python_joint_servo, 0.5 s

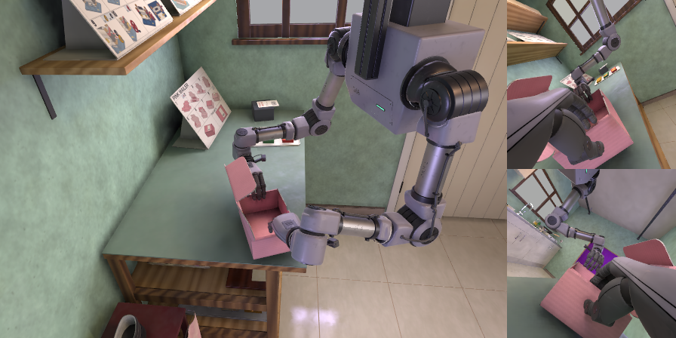R joints -1 19 93 98 -89 -88, 364 -145 873, 1 67 -74, 1 74 67, 11, tips 16 41 121, 22 68 124, 5 67 125, -13 67 122, -34 74 109. L joints -3 5 117 66 -100 -69, 351 103 913, 0 -38 -93, 1 93 -38, 30, tips 15 -24 125, 23 -71 125, 5 -69 125, -13 -70 122, -33 -71 109. Torso joints 532. Base. Camera 614 743 1653, -20 -79 -58, -96 28 -4
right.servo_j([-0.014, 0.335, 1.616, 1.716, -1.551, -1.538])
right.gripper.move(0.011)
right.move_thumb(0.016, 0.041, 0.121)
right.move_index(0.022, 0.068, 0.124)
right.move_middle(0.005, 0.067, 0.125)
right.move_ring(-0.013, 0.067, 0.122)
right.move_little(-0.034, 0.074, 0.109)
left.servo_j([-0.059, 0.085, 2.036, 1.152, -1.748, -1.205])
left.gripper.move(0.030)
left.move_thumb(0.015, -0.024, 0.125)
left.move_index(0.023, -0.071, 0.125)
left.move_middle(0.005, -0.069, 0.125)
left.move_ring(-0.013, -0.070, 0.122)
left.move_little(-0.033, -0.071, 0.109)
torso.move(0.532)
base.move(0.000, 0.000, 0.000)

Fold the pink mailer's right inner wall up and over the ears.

right.servo_j([-0.035, 0.285, 1.752, 1.481, -1.561, -1.414])
right.gripper.move(0.012)
right.move_index(0.022, 0.069, 0.124)
right.move_middle(0.005, 0.068, 0.125)
right.move_ring(-0.013, 0.068, 0.122)
right.move_little(-0.034, 0.075, 0.109)
left.servo_j([-0.061, 0.094, 2.040, 1.155, -1.744, -1.200])
left.gripper.move(0.025)
left.move_index(0.022, -0.069, 0.126)
left.move_middle(0.005, -0.058, 0.121)
